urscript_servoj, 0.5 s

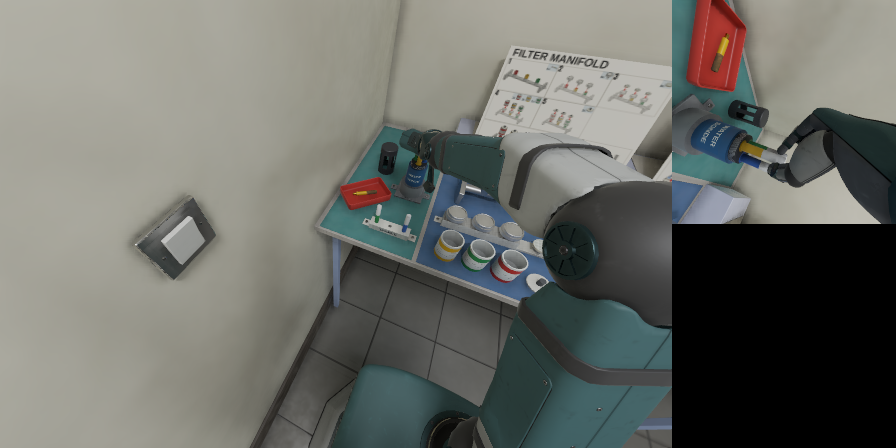R joints -24 18 102 -5 -68, 676 251 192, 80 -25 -54, 30 95 1, 9, tips 15 30 124, 15 63 126, 7 45 65. Torso joints 472. Base. Camera 9 206 616, 57 27 -78, 43 -90 0
servoj([-0.4259, 0.3134, 1.7855, -0.0822, -1.1935])
rq_move(232)
set_thumb([0.015, 0.030, 0.124])
set_index([0.015, 0.063, 0.126])
set_middle([0.007, 0.045, 0.065])
set_torso([0.472])
set_base([0.000, 0.000, 0.0000])

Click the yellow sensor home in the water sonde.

servoj([-0.4198, 0.2895, 1.7151, 0.0615, -1.1054])
rq_move(208)
set_thumb([0.015, 0.021, 0.124])
set_index([0.015, 0.073, 0.126])
set_middle([0.006, 0.044, 0.072])
set_base([0.000, 0.000, -0.0002])
